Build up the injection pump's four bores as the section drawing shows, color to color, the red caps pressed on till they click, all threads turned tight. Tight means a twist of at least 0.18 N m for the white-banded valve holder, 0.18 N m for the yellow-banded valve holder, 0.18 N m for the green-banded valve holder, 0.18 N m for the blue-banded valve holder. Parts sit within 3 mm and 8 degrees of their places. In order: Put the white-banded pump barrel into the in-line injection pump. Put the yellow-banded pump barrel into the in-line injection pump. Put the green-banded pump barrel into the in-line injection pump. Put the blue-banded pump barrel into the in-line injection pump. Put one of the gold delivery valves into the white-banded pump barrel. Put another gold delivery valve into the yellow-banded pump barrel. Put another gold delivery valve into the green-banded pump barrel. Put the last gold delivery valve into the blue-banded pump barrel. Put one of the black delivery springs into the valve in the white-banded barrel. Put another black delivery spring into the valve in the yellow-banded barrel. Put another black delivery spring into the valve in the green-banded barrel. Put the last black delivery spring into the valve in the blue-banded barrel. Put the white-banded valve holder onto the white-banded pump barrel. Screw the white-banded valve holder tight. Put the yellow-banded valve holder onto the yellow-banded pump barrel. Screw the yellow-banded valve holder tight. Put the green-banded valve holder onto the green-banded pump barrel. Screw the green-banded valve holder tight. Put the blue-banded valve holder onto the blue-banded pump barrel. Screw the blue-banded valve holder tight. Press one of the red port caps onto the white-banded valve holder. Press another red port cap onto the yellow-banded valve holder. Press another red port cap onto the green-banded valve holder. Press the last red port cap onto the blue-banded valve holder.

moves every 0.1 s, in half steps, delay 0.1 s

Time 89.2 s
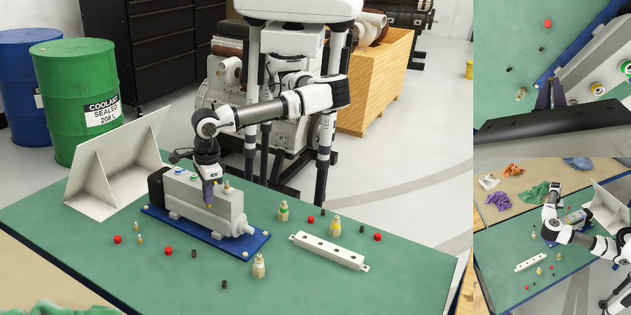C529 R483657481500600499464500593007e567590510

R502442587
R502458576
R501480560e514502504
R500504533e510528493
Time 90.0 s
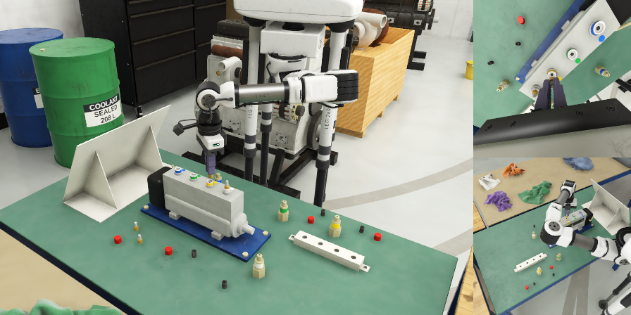C529 R483651498500600500463500593007e571590511

hold
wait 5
R498502499
R495506497
R495508497
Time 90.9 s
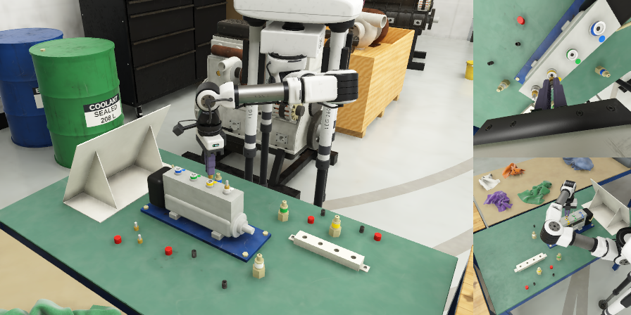C529 R482652498500600500464500593007e571590511

R497510497
R501510498
R500512500
R500512500
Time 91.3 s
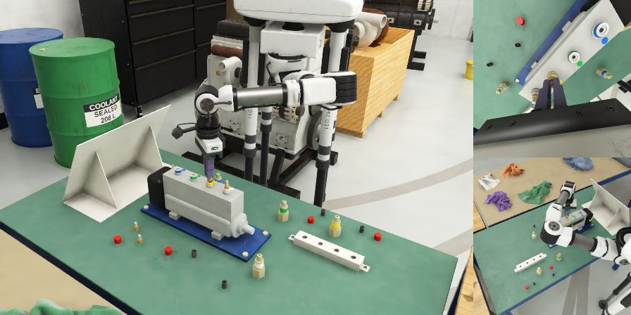C529 R482654498500600500464500593007e570591510

R500510500
R500506500
hold
hold
R500502500500500500516
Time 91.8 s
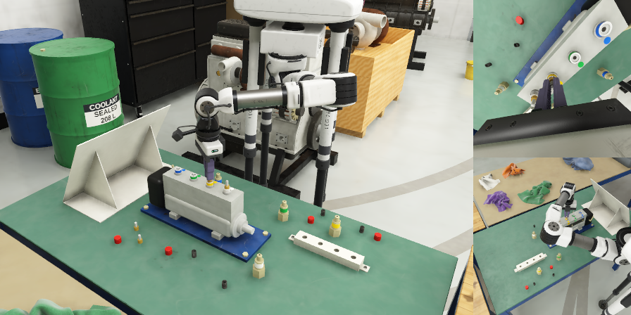C529 R482655498500600500464500593007e570591510

hold
hold
hold
hold
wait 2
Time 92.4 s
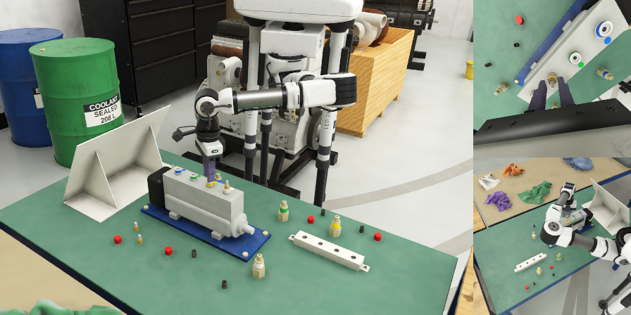C529 R482656498500600500464500593023e570592510

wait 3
R500482500
R496464498500500500503
R477462492
R456478486
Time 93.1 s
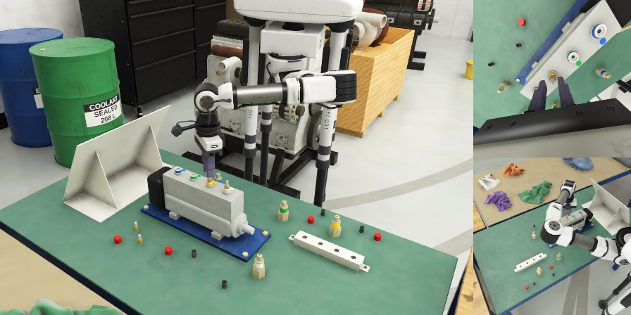C529 R480650497500600500463500593024e569589510

R434514481
R422548477
R419566476
R420568474
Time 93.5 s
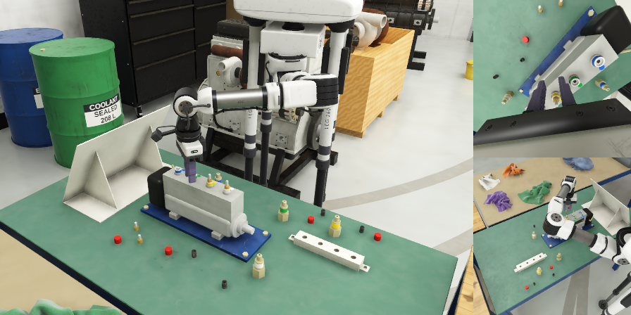C529 R465657492500600501464499593026e552594506

R421568475
R423572476
R436580481
R449588486
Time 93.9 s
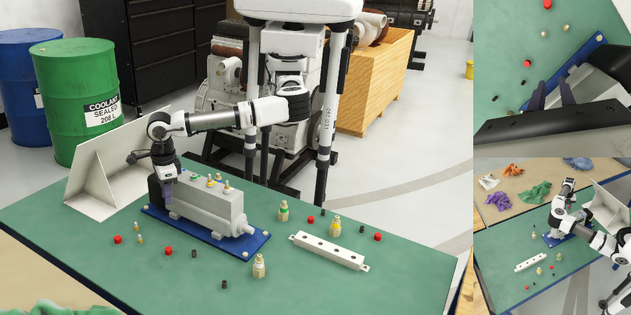C529 R449673487500600501464499593026e535604504

R471582491
R486570496
R496550498
R500532500
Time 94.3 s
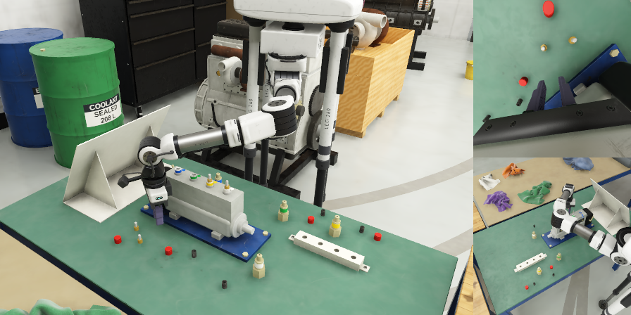C529 R444688485500600501464499593026e530612505

R500516500
R501506498
R501502498
hold
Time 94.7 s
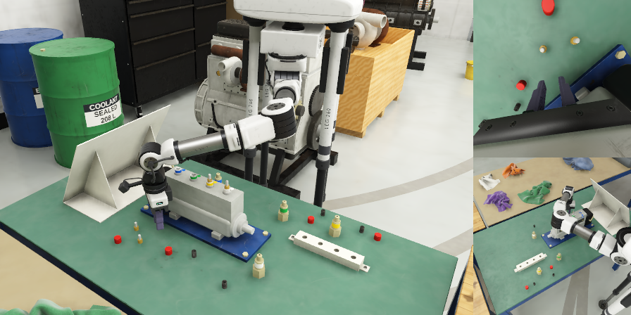C529 R444690485500600500463500593026e530613504

hold
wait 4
R484500492
R465500484498500499500
R450502479
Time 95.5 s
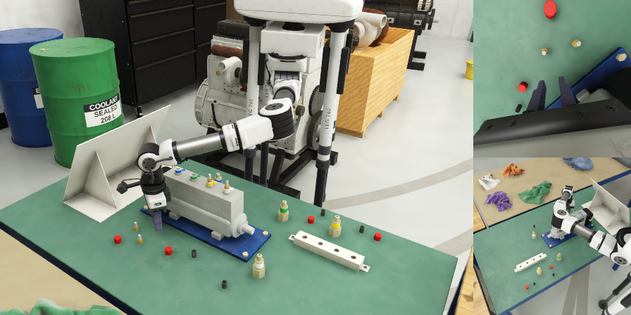C529 R441690483500600500463500593026e526614505

R445502477
R456500482
R470498488
R484498492
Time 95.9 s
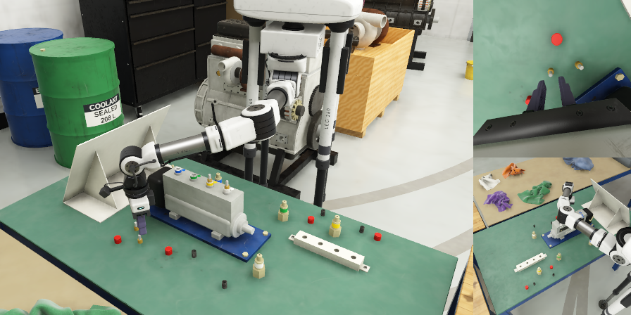C529 R431690479500600500463500593026e515616508

R493500497
hold
hold
R500500500
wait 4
R498514499
